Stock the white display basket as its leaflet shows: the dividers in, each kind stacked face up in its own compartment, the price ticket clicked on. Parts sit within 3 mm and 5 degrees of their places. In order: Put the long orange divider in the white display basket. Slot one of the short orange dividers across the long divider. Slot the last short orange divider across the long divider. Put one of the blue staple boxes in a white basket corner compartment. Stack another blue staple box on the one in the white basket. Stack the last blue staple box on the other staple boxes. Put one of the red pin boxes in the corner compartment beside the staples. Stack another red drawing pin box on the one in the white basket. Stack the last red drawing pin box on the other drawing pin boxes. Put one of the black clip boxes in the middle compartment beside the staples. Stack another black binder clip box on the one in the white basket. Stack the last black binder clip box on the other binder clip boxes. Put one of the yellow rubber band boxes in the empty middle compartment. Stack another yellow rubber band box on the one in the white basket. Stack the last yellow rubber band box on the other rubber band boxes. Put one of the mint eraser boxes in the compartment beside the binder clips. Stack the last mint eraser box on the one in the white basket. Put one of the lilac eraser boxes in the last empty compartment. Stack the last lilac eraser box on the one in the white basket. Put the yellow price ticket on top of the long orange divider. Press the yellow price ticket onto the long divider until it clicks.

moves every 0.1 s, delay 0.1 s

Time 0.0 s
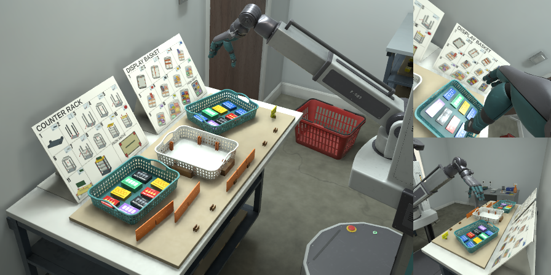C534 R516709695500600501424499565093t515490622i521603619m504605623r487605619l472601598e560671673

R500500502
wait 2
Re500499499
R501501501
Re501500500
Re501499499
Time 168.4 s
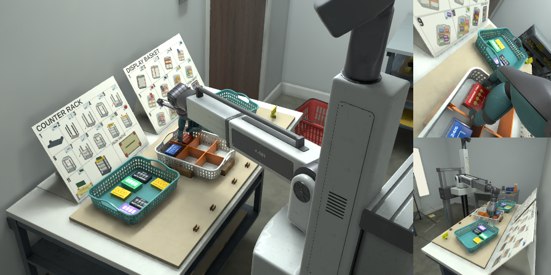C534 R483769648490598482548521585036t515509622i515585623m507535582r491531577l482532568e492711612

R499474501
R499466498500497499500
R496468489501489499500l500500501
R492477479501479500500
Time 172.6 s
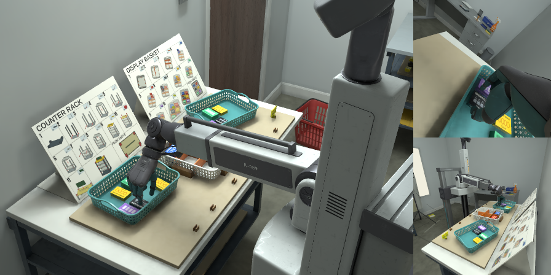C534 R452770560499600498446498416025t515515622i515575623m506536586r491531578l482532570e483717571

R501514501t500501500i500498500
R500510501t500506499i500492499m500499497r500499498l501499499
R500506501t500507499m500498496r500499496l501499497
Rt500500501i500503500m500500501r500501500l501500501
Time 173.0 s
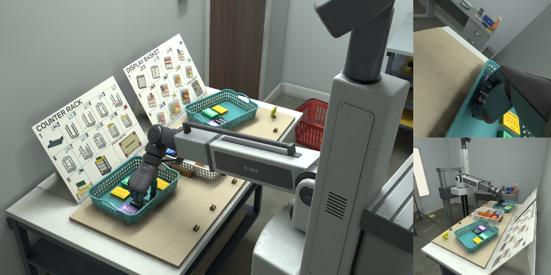C534 R452777560499600498446498416021t515519622i516573623m506536586r491531578l482532570e483722571

Rt500499501i500505501m500501502r500501501
Ri500505501l500501502
Rt500501500i499501500
Rt500505500i500495500
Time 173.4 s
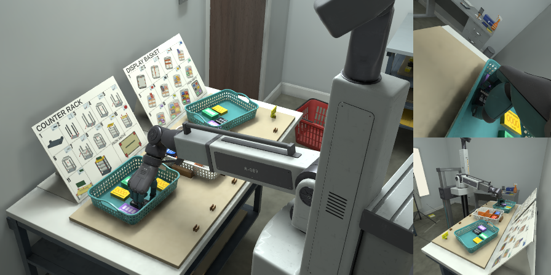C534 R452777560499600498446498416022t515519622i515577623m506536586r491532578l482532570e483722571

Rt500506500i500502500
Ri500500499
Rt500503499i500490499
Rt501508497i501483498m500499497r500499497l501499498
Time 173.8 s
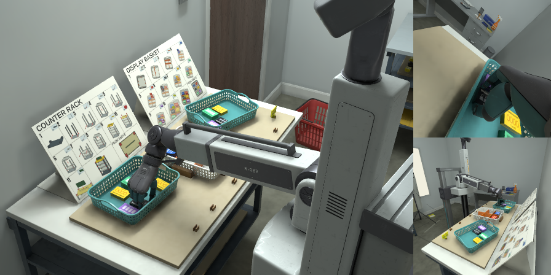C534 R452777560499600498446498416019t515523622i515577623m506536587r491532578l482532570e483722571

Rt501514496i502480498m500498496r500499496l501499496
Rt501518495m500498496r500499496l502499496
Rm500498496r500499496l502500496
Rt502517496m501498496r500499496l502500496
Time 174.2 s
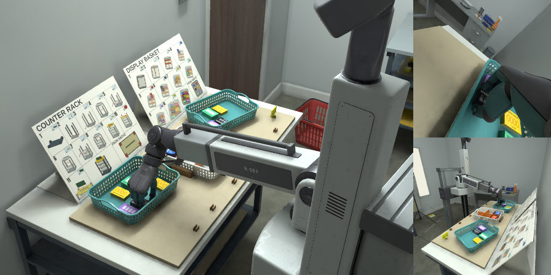C534 R452777560499600498446498416016t515521622i515570623m506535583r492531575l482531567e483722571

Rm501499496r500499496l501499496
Rm500499496r500499496l501499496
R500496501m500499496r500499496l500499496
R500490501i501486497m500499496r500499496
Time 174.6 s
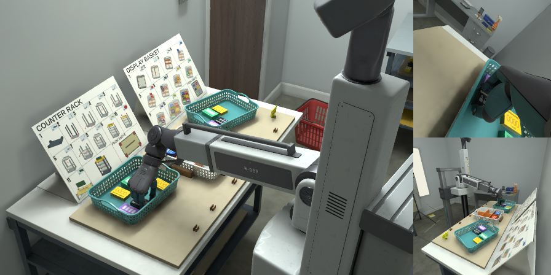C534 R452777560499600498446498416016t515521622i515570623m507533578r492529571l484531561e483722571

R500478501501499501500m500499496r500499496l500500498
R500464501m500499496r500500496l500501498
R501456501502501502500t501518495m500500496r500500496
R502456502503502504500
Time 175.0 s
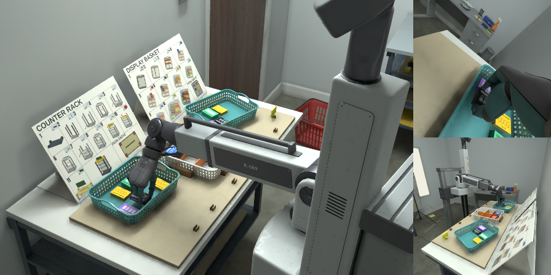C534 R452770560498600499446499416015t516521622i515571623m507532574r492528567l483530558e483714570

R507464511502508501500
R513474525499517497500t500516496i502483498m500500498r500500498
R519485538495526494500
R524495546492531492500t501517495i503483497
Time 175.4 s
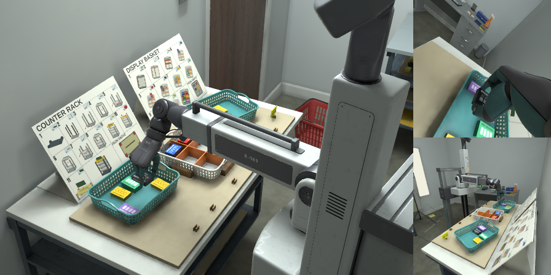C534 R454753564497600503439500421015t515522622i514572623m507532571r492528565l483531556e490701571

R527499549491533492500t501516496
R527500550490534493500
R527500551487534494500
R528501551484534494500
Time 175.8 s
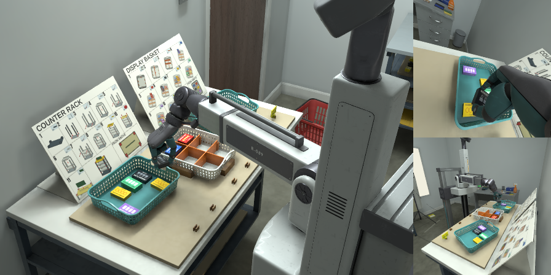C534 R465750582506599489410500457015t515521622i515571623m507532569r492528564l483531556e503700586

R528502551481534494500
R528502551479534494500
R526503546480531496500
R523504538486526498500
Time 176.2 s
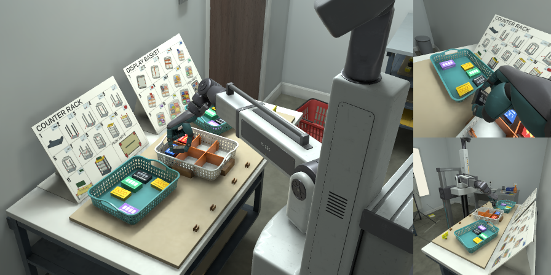C534 R479750606500590457401505512015t515521622i516571623m507532569r492528564l483531556e518704605

R517503528492519500500
R510502517495512501500
R505502509498506500500
hold
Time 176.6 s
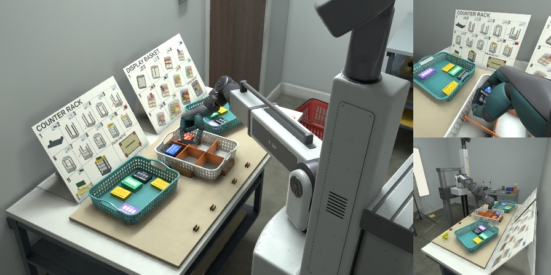C534 R486751618485582445409510540015t515521622i516571623m507532569r492528564l483531556e529707613

R500501501
R499501500500500500500
hold
R500500501
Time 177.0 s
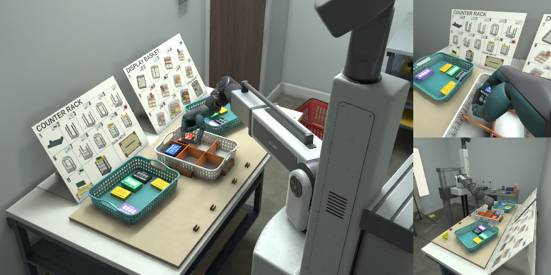C534 R487751618484582445410510542015t515521622i516571623m507532569r492528564l483531556e530707614

hold
hold
R499501500500501500500
R499505499501503500500
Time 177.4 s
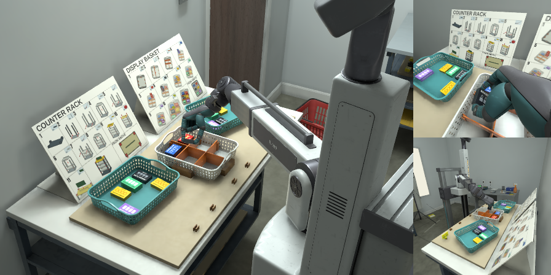C534 R487751618484582445410510542015t515521622i516571623m507532569r492528564l483531556e530707614

R499512499501505500500
R499520499502507500500
R499527499503508501500
R499530499502506501500
